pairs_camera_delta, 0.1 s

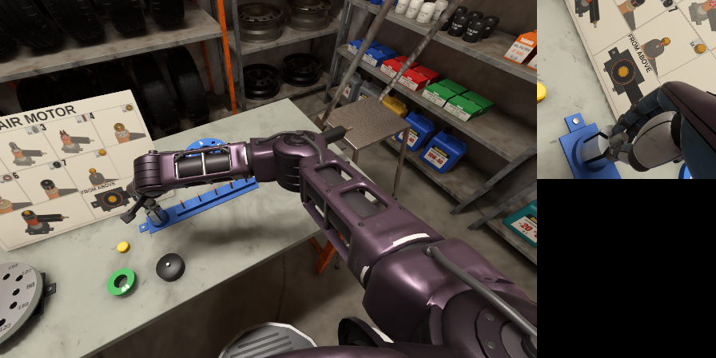R -295 67 586, 0 61 79, -85 -42 33, 5, tips 13 30 104, 20 49 106, 6 46 104, -8 33 51, -17 33 46. Base. Camera 582, 0 -61 -79

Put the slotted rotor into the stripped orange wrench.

position x=+0 y=-2 z=-3 grip=-5 thumb thumb_x=+1 thumb_y=+9 thumb_z=-3 index index_x=-1 index_y=-6 index_z=-2 middle middle_x=+0 middle_y=-3 middle_z=-1 ring ring_x=+0 ring_y=+0 ring_z=-2 little little_x=+0 little_y=+0 little_z=-1 | base forward=+0 left=+0 turn_left=+0.0
